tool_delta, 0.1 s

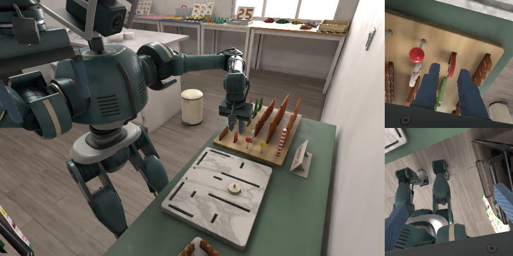R -259 180 363, 0 100 0, -64 0 -77, 110. L 162 468 698, 15 97 21, -87 3 49, 24. Base. Camera 573, -1 55 83, 100 1 0

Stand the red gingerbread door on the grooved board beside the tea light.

R500500500 L481507518499499506500
